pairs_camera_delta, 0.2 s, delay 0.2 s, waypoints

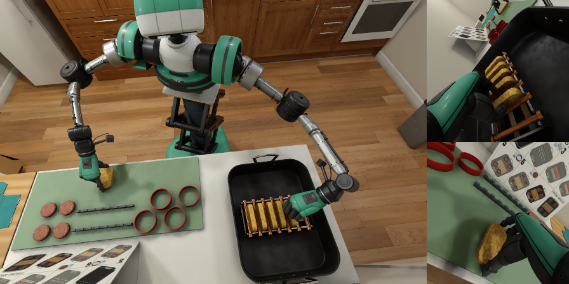R -466 154 874, 2 51 86, 10 86 -51, 66, tips 15 -9 124, 15 101 125, 6 45 64, -10 41 58, -21 41 52. L 287 257 750, -8 70 71, 99 -5 16, 11, tips 15 -28 124, 15 -65 126, 6 -43 72, -10 -40 64, -21 -39 58. Base. Camera 846, -2 -51 -86

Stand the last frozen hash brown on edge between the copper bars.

R: position x=+10 y=-10 z=-17 rotation rx=-0.2 ry=+0.6 rz=-0.3 grip=-14 thumb thumb_x=+0 thumb_y=+10 thumb_z=+2 index index_x=+0 index_y=-9 index_z=+2 middle middle_x=+0 middle_y=+0 middle_z=+0 ring ring_x=+0 ring_y=+2 ring_z=-1 little little_x=+0 little_y=+0 little_z=+0 | L: position x=-5 y=-10 z=-17 grip=+8 thumb thumb_x=+0 thumb_y=+7 thumb_z=+0 index index_x=+0 index_y=-7 index_z=+0 middle middle_x=+0 middle_y=+0 middle_z=+1 ring ring_x=+0 ring_y=+0 ring_z=+1 little little_x=+0 little_y=-1 little_z=-1 | base forward=+0 left=+0 turn_left=+0.0
